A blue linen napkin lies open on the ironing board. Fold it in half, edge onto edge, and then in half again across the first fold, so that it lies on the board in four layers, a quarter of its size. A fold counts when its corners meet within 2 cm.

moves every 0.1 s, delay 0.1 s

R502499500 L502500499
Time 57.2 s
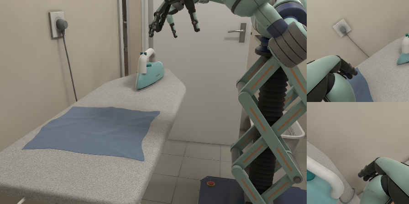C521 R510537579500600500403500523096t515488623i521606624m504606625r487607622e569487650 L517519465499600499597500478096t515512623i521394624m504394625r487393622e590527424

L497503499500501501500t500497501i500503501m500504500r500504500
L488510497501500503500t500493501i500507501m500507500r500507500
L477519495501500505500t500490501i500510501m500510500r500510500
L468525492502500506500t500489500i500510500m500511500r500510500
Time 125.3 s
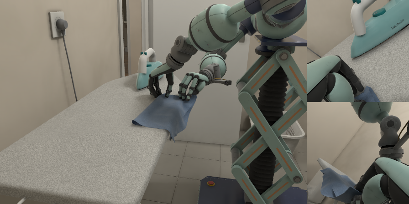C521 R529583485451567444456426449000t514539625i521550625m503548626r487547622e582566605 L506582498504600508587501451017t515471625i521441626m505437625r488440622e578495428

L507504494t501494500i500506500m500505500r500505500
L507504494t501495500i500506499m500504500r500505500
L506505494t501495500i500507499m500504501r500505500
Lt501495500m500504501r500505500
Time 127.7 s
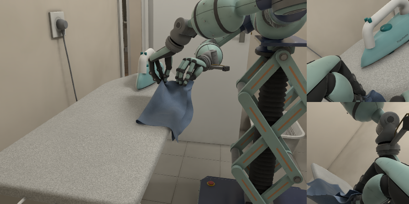C521 R526569486451567444456426449000t514539625i521550625m503548626r487547622e574556607 L505567496504600508587500452000t514463625i521453625m505450625r488453622e584496425

hold
hold
hold
R496487502500499499500 L498486497502501500500
R489473504501499497500 L491473498504501500500
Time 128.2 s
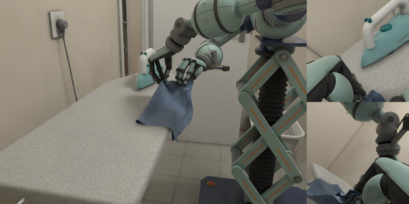C521 R526569486451567444456426449000t514539625i521550625m503548626r487547622e574556607 L505567496504600508587500452000t514463625i521453625m505450625r488453622e584496425

R484461506502498496500e475455509 L485460499506502500500
R483456507502498495500e474446510 L484456501508503500500
R484452510502498495500e477443512 L484453503508503500500
R487450512503497495500 L487452505508503500500
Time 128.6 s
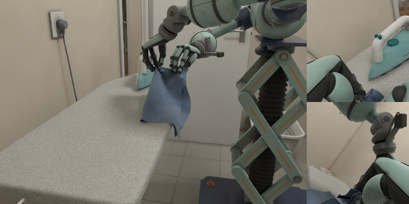C521 R520556488456571444454429447000t514539625i521550625m503548626r487547622e565541610 L499553497505599516586504448000t514463625i521453625m505450625r488453622e584492426

R490450514503497495500 L490451508508503500500m500503499
R493451517502498495500 L493451510508503500500
R497452518502498495500 L497452513507503500500
R499452520502498495500e499442520 L500453514507503500500e486485512
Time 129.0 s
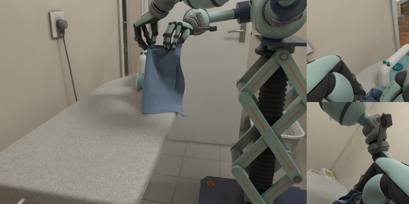C521 R515536494464576446451435442000t514539625i521550625m503548626r487547622e559517616 L494533501507596526583509445000t513463625i521453624m504450625r488453622e581487428

R501455521502498496500e503443520 L502456516507502500500e486481514
R503459521502498496500 L503459516507502500500
R505466519502498497500 L504464516505502500500
R505471517501499497500 L505470514504501500500
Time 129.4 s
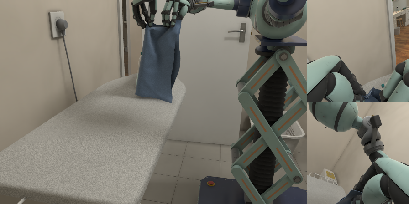C521 R515518502470579447449440439000t514539625i521550625m503548626r487547622e560494624 L493515508508593535581515443000t513463625i521453624m504450625r488453622e579481431

R505478513501499498500 L504476511503501500500
R504483509501499498500 L504482507503501500500
R503492505 L503490503
hold
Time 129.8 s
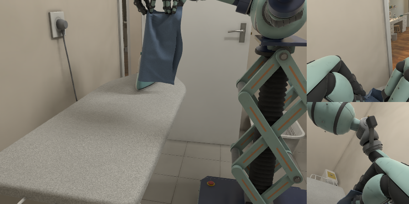C521 R516508508474581447448442437000t514539625i521550625m503548626r487547622e564483629 L494505514509591539580517442000t513464625i521453624m504450625r488453622e578477433

R503501499
hold
hold
hold
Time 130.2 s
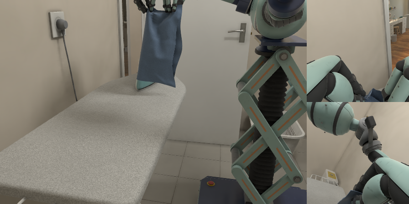C521 R516507509474581447448442437000t514539625i521550625m503548626r487547622e564481629 L494504514509591540580517442000t513464625i521453624m504450625r488453622e578477433

R503501500
R504502499
hold
R503502499
